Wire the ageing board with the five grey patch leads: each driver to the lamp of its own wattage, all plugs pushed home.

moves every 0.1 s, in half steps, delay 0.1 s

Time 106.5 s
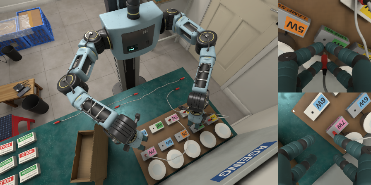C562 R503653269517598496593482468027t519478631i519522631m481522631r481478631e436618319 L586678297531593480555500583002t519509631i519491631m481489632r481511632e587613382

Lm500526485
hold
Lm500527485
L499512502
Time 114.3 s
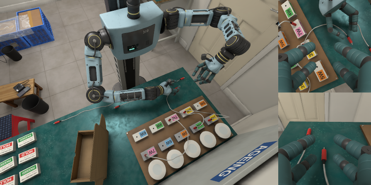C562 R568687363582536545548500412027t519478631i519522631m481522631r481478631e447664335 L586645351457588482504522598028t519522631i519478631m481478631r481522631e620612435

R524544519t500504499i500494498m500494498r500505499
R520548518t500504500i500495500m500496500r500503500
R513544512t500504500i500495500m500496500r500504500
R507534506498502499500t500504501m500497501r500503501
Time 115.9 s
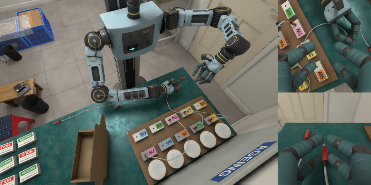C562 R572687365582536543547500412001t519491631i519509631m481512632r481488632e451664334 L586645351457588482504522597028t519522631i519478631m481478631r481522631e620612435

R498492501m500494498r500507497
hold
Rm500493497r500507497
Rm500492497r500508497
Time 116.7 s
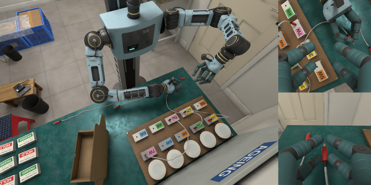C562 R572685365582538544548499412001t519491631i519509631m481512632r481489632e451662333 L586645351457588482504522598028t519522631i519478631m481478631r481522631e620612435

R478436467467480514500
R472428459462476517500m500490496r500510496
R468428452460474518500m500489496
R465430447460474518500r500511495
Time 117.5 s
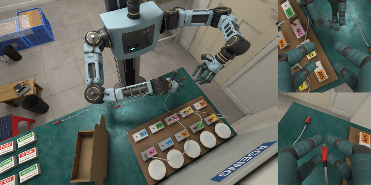C562 R562666351561568540569478432002t519491631i519509631m481511632r481489632e453640322 L586645351457588482504522598028t519522631i519478631m481478631r481522631e620612435

R453458429457474519500r500513495e504432485
R451464429457474519500m500486494r500513494e499436487
R450470426457474519500e503440490
R450476426457474519500m500486494r500514494e498448493
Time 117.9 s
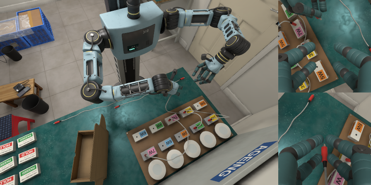C562 R554659338547583529582471450002t519491631i519509631m481511632r481489632e453630320 L586645351457588482504522598028t519522631i519478631m481478631r481522631e620612435

R450482426457474519500m500485494
R448488426457474519500r500515494
R448496424457474519500
R448502424457474519500m500484493r500515493
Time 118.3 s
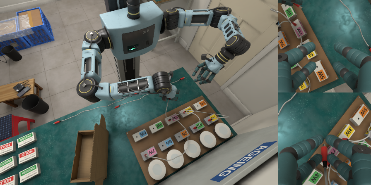C562 R547657327536592516590471467002t519491631i519509631m481511632r481489632e452623319 L586645351457588482504522597028t519522631i519478631m481478631r481522631e620612435

R448510424457474519500r500516493
R450516426457474519500
R451524431457474519500r500517493
R452532433457474519500m500483492r500517492
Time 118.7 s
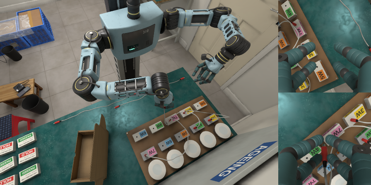C562 R539659315525597499596475487002t519491631i519509631m481511632r481489632e449620319 L586645351457588482504522598028t519522631i519478631m481478631r481522631e620612435

R453544435457474519500
R458552441457474519500r500518492e482500499
R462562450457476519500m500482492e484502498
R469568461460476518500
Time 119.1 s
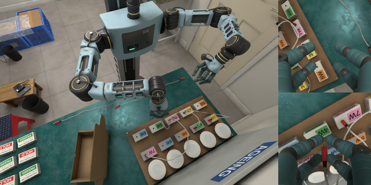C562 R531667303515596477599486508002t519491631i519509631m481511632r481489632e446620319 L586645350457588482504522598028t519522631i519478631m481478631r481522631e620612435

R476566473465478515500m500482491r500519491
R486554484472484511500
R491536494481490507500m500481491
hold
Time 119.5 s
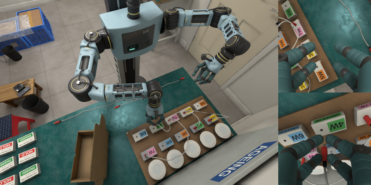C562 R528676299511592463598496519002t519491631i519509631m481511632r481489632e445622319 L586645351457588482504522598028t519522631i519478631m481478631r481522631e620612435

Rr500520490
hold
Rm500480490
Rr500521490
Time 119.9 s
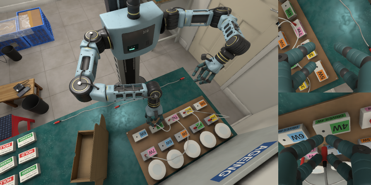C562 R528678299510591461598497520002t519491631i519509631m481511632r481489632e445623319 L586645351457588482504522598028t519522631i519478631m481478631r481522631e620612435

R498502499
R496520499496500499500r500521489
R496542501494500498500m500479490r500522489
R496550501m500479489
R498548501
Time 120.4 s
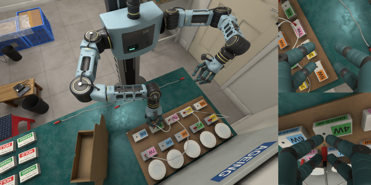C562 R527683299511591459598497520002t519491631i519509631m481511632r481489632e445625319 L586645351457588482504522598028t519522631i519478631m481478631r481522631e620612435

R498540501
R498530501m500478489r500523488
R498524501
R498520501
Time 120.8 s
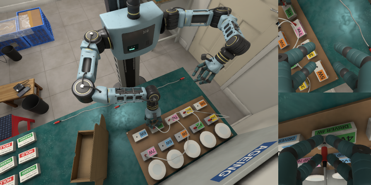C562 R527689299511590458598497520002t519491631i519509631m481511632r481489632e446628319 L586645351457588482504522597028t519522631i519478631m481478631r481522631e620612435

R498514501r500524488
Rm500477488
Rr500524487
R498508499
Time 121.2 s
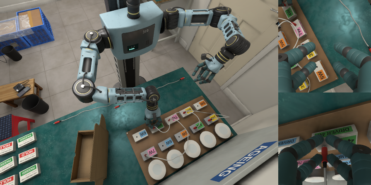C562 R527689299511590458598497520002t519491631i519509631m481511631r481489631e446628319 L586645351457588482504522597028t519522631i519478631m481478631r481522631e620612435

hold
Rr500525487
R496506499502496501500t500501499i500498499m500491496r500510496
R496506499502490501500t500505498i500493497r500509496
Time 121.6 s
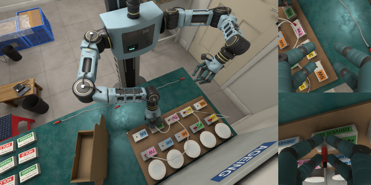C562 R527689299512590458598497521000t519492631i519508631m481511632r481489631e446628319 L586645351457588482504522597028t519522631i519478631m481478631r481522631e620612434

R496502499t500503498i500495497
R498498501502500501500t500498500i500501500m500496498r500503498
R498486499505506504500t500493501i500507501m500502499r500498500
R501468498512508508500t500492501i500509501m500504500r500496500
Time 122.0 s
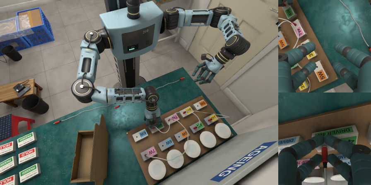C562 R527689299512590459597498522001t519490630i519508630m481513631r481488631e445628319 L586645350457588482504522598028t519522631i519478631m481478631r481522631e620612434

R501460496514504508500r500496500e517478498
R501468498511502507500e517476498
Rm500501500e511484499
R498494501 Le499492502
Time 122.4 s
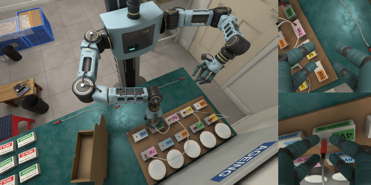C562 R528684298507593464598500520014t519485631i519515631m481515631r481484631e447625319 L586645351457588482504522598028t519522631i519478631m481478631r481522631e620612435

hold
hold
hold
Rr500501500
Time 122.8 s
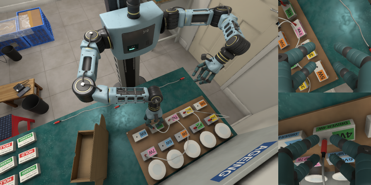C562 R527684298507593465598500520015t519485631i519516631m481516631r481484631e447624319 L586645351457588482504522597028t519522631i519478631m481478631r481522631e620611435

Rt500505500i500496500m500495500r500505500
R497504497
R495508496t500505500i500496500m500495500r500505500
R495508496t500505500i500496500m500495500r500505500
Rt500505500i500496500m500495500r500505500
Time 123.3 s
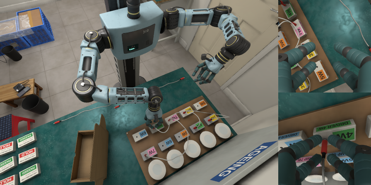C562 R527685298507593465598500520006t519490631i519512631m481511631r481489631e447624319 L586645351457588482504522597028t519522631i519478631m481478631r481522631e620611435

Rt500505500i500496500m500495500r500503500
Rt500505500i500496500m500500499r500500499
Rt500505500i500496500m500500499r500500499
R498502499t500505500i500495500
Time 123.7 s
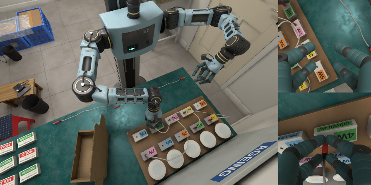C562 R527685297507593464598500520000t519495631i519509631m481509632r481489632e447624319 L586645351457588482504522597028t519522631i519478631m481478631r481522631e620611435

Ri500494500
Ri500493499
Ri500491499
Rt500507497i500491496m500495498r500505498
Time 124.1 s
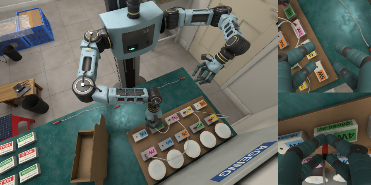C562 R527685297507593464598500520000t519496633i519508634m481510631r481489631e447624319 L586645351457588482504522598028t519522631i519478631m481478631r481522631e620611435

hold
Rt500510496i500488494m500491497r500509497
R498500501t500512494i500483492m500487495r500513495
R498504501t500512494i500483491m500487494r500514494
R498510501m500487494
R499514504
R499520504
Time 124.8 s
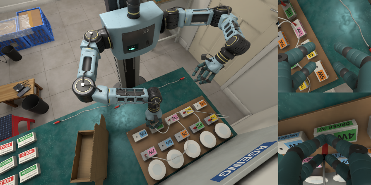C562 R527686297507593464598500520000t519497632i519508633m481508631r481491631e447625319 L586645351457588482504522597028t519522631i519478631m481478631r481522631e620611435

R499526504
R499528504
R499526504
R497526503t500510495i500484493m500490496r500512495
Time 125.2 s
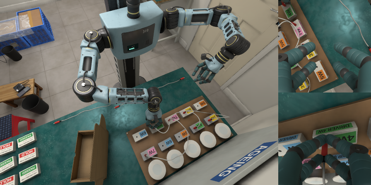C562 R527688298507593463598500520000t519497632i519508633m481507630r481490631e448626319 L586645351457588482504522597028t519522631i519478631m481478631r481522631e620611435

Ri500485493
R496516499t500508496i500488495m500493498r500508497
R496504499t500500498i500495496m500499499r500503499
R496494499t500489499i500506498m500508501r500494500
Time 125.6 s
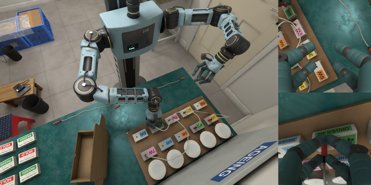C562 R528688298508593463598500520000t519497632i519508633m481508630r481490630e448626319 L586645351457588482504522597028t519522631i519478631m481478631r481522631e620611435

R498490499t500482499i500513499m500514501r500488501
R498488499t500484500i500513500m500514501r500487501
R498488501r500491501
Rm500504500r500497500
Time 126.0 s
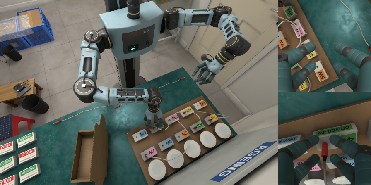C562 R528687298507593464598500520022t519480631i519519631m481520631r481480631e448625319 L586645350457588482504522598028t519522631i519478631m481478631r481522631e620611435

Rm500501500
hold
hold
hold
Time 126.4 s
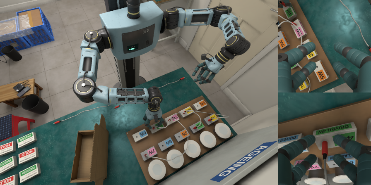C562 R527687298507593465598500520027t519478631i519522631m481523631r481478631e447625319 L586645350457588482504522598028t519522631i519478631m481478631r481522631e620611435

R498492501505502497500 L484500500499498502500
R498482501509506496500 L465500499500496506500
R500466500517512490500 L431504494501494513500
R501454498526516488500 L403508490501490519500
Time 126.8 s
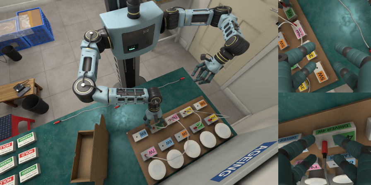C562 R527685298508594467598498518027t519478631i519522631m481523631r481478631e447625319 L583645350456588482503522598028t519522631i519478631m481478631r481522631e620611434

R503444497533522484500 L380514484500488523500
R505438497536524483500 L368520481501486527500
R511436499538524483500 L365526480500486529500
R515436498538524483500 L363530477500486529500e494512455
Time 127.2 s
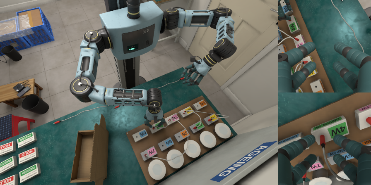C562 R528677298513598482599488506027t519478631i519522631m481523631r481478631e445623319 L565648347447582479494521598028t519522631i519478631m481478631r481522631e619613430

R521438498538524483500 L366534476500486529500e491510450
R525440499538526481500 L366538476500486529500
R534446499538526481500 L366542474500486529500
R538450498538526481500 L366544474500486529500
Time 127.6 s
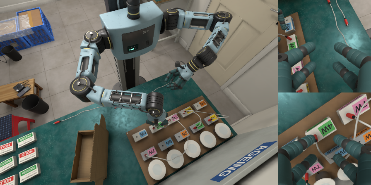C562 R532667298521598501597479488027t519478631i519522631m481523631r481478631e448623319 L543653343437574476484518597028t519522631i519478631m481478631r481522631e617615421

R544456498536524481500 L368546474500486529500
R550462499536524481500 L370550475500486529500e471528424
R554468500536526483500 L370552475498486529500e464528420
R556474499538526483500 L370556475498486529500e456524418
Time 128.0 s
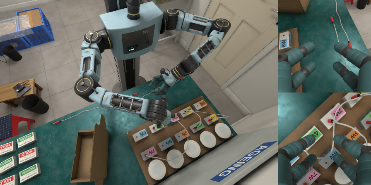C562 R541659298534592519591473468027t519478631i519522631m481523631r481478631e454623319 L520662338427562471473513595028t519522631i519478631m481478631r481522631e613619409

R556480499536526483500 L372558475498486529500e445522412
R554482498534524482500 L374562476500486529500e437516412
R544486499527518485500 L375564478500486529500
R531488502520514489500 L376568485500488529500
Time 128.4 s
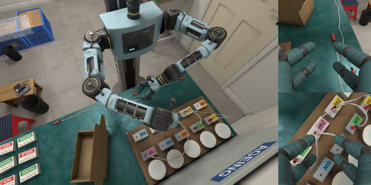C562 R550656297545584531583473451027t519478631i519522631m481523631r481478631e461624320 L500671334421551465463508593028t519522631i519478631m481478631r481522631e603621395

R516492502 L380570492498488529500
R508496502505504497500 L389570497499488527500
L416560498498486522500
L440546500500488516500
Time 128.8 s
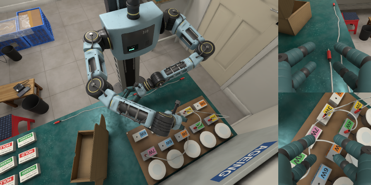C562 R552655297548581533581474447027t519478631i519522631m481523631r481478631e463624321 L483681333417540461459502591028t519522631i519478631m481478631r481522631e593645391

L466530501
hold
hold
hold
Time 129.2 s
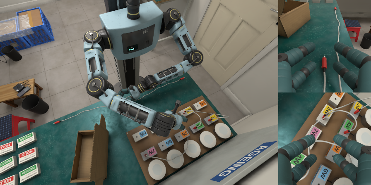C562 R552655297548581533581474447027t519478631i519522631m481523631r481478631e463624321 L478686332417536458455500589028t519522631i519478631m481478631r481522631e589654393

hold
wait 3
R501498504 L501498504
hold
hold
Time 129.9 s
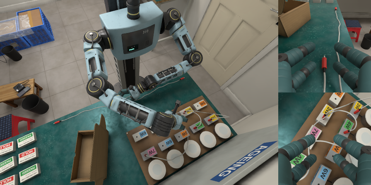C562 R553655297548581533581474447027t519478631i519522631m481523631r481478631e463624321 L478686332417536458455500589028t519522631i519478631m481478631r481522631e589654393

hold
R499500504
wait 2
L496504501
L490510497
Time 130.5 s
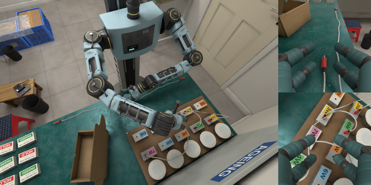C562 R553655297548581533581474447027t519478631i519522631m481523631r481478631e463625321 L478686332417536458455500589028t519522631i519478631m481478631r481522631e589654393

L481524493
L476534489t500496500i500504500m500504500r500496500
L475544487500498500500t500496499i500507498m500505499r500494499
L478548490t500496500i500505500m500504500r500496500
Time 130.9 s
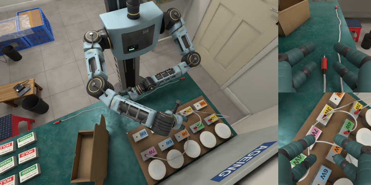C562 R553655297548581533581474447027t519478631i519522631m481523631r481478631e463625321 L475690331417536458455500589023t519519631i519481631m481480631r481519631e585656392

L485544494t500496500i500505500m500504500r500496500
L492532498m500503501r500497501
L498520501t500496500i500504500m500504500r500496500
L499508502t500496500i500504500m500504500r500496500
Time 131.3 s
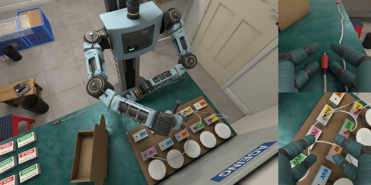C562 R553655297548581533581474447027t519478631i519522631m481523631r481478631e463625321 L473696330417536457454500589014t519515631i519486631m481484631r481515631e582659392

Lt500496500i500504500m500505500r500495500
Lt500496500i500504500r500495500
L499492502t500496500i500504500m500505500r500495500
L499482502t500496500i500504500m500506499r500499499
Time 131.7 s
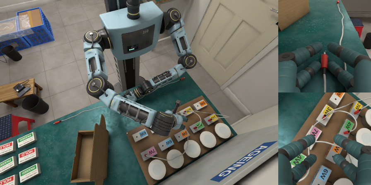C562 R553655297548581533581474447027t519478631i519522631m481523631r481478631e463625321 L473696330417536457454500589003t519510631i519491631m481487632r481512632e582659392

L499462502t500496500i500504500m500501499r500500499
L499446502t500500499i500501500m500504499r500496499
L499444504t500501500i500498500
L499450504i500498500m500505499e510480492
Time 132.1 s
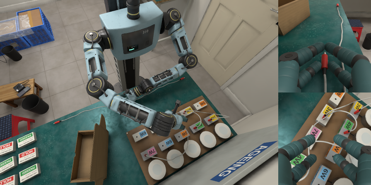C562 R553655297548581533581474447027t519478631i519522631m481523631r481478631e463625321 L473690330417536457454500589000t519508630i519492631m481487632r481512632e583658392

L499466504t500501501r500495499e506484493
Lm500506499e504488495
Lm500506498r500494498
Lm500507498
